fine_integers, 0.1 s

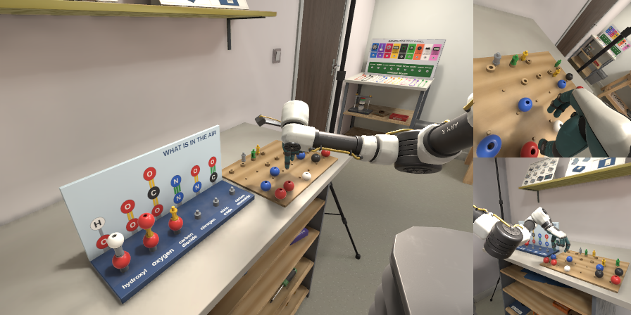R 360 -552 106, 0 0 -100, 1 -100 0, 47, tips 15 16 124, 24 78 125, 6 78 126, -10 40 66, -21 39 59. Base. Camera 280 228 520, 29 -84 -46, -95 -32 -2
36006,-55224,10568,-31408,-229,-60,4726,1534,1585,12442,2373,7802,12535,576,7819,12564,-1004,4046,6593,-2103,3866,5944,0,0,0

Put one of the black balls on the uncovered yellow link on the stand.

36064,-55116,10610,-31403,-231,-60,4729,1540,1594,12444,2415,7826,12518,572,7813,12568,-1010,4069,6557,-2070,3866,5943,-146,-315,0
